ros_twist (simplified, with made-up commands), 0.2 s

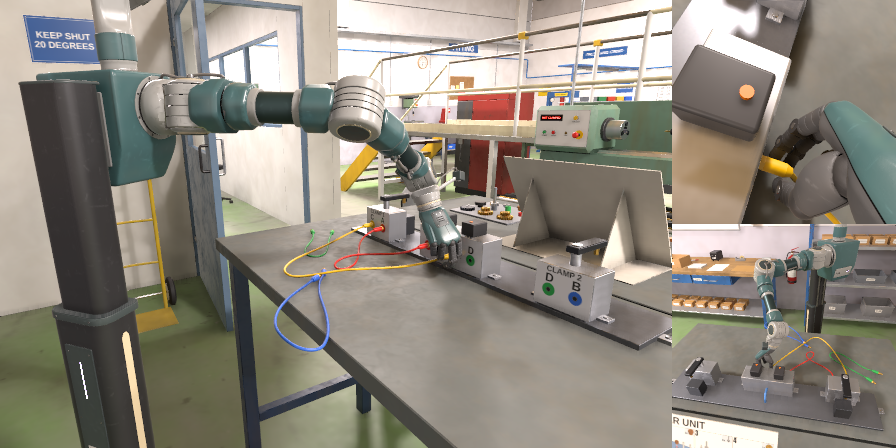R 370 -653 46, 38 4 -93, -70 -64 -31, 10, tips 9 35 123, 24 61 125, 6 60 126, -10 42 58, -22 41 52. Base. Camera -684 -754 415, 90 34 -26, 34 -94 -2

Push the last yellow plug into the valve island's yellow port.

twist: {linear: {x: -0.020, y: 0.010, z: 0.012}, angular: {x: -0.06, y: -0.07, z: -0.02}}
gripper: {position: 0.024}
thumb: {thumb_x: 0.008, thumb_y: -0.010, thumb_z: 0.002}
index: {index_x: 0.000, index_y: 0.005, index_z: -0.001}
middle: {middle_x: 0.000, middle_y: 0.006, middle_z: -0.001}
ring: {ring_x: 0.000, ring_y: -0.001, ring_z: 0.018}
little: {little_x: 0.002, little_y: -0.006, little_z: 0.015}
cmd_vel: {linear: {x: 0.000, y: 0.000}, angular: {z: 0.00}}
